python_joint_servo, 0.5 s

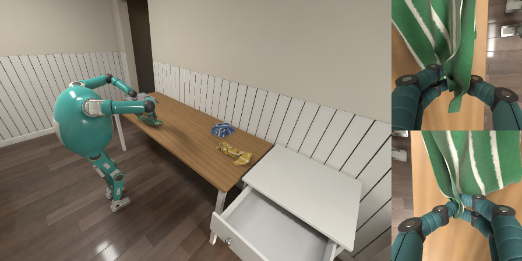R joints 83 48 -80 97 79 -76 57, 484 -123 880, 12 1 -99, 97 19 12, 0, tips 0 -7 144, 12 10 146, -12 8 145. L joints 94 47 -94 102 -96 67 -111, 457 98 880, 12 -1 -99, -98 14 -12, 2, tips 0 9 143, 12 -10 145, -12 -10 145. Torso joints 486. Base. Camera -248 -1391 1666, 62 58 -52, 70 -71 5
right.servo_j([1.451, 0.837, -1.395, 1.696, 1.383, -1.323, 0.993])
right.gripper.move(0.000)
right.move_thumb(0.000, -0.007, 0.144)
right.move_index(0.012, 0.010, 0.146)
right.move_middle(-0.012, 0.008, 0.145)
left.servo_j([1.635, 0.816, -1.635, 1.786, -1.677, 1.170, -1.946])
left.gripper.move(0.002)
left.move_thumb(0.000, 0.009, 0.143)
left.move_index(0.012, -0.010, 0.145)
left.move_middle(-0.012, -0.010, 0.145)
torso.move(0.486)
base.move(0.000, 0.000, 0.000)

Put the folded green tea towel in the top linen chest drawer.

right.servo_j([1.456, 0.838, -1.391, 1.691, 1.386, -1.327, 0.988])
right.move_thumb(0.000, 0.004, 0.139)
right.move_index(0.012, -0.001, 0.142)
right.move_middle(-0.012, 0.000, 0.142)
left.servo_j([1.641, 0.816, -1.629, 1.763, -1.665, 1.174, -1.977])
left.gripper.move(0.000)
left.move_thumb(0.000, 0.000, 0.139)
left.move_index(0.012, -0.004, 0.142)
left.move_middle(-0.012, -0.002, 0.142)
